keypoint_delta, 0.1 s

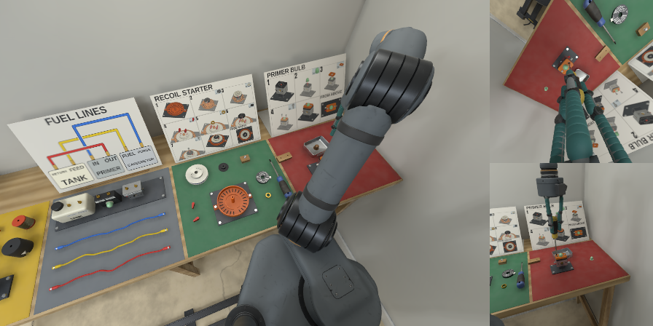R 328 536 456, 0 100 0, -97 0 -23, 31. Camera 772, 0 84 54, 100 0 0

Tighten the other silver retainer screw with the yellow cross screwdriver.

R500500501484500494515500502
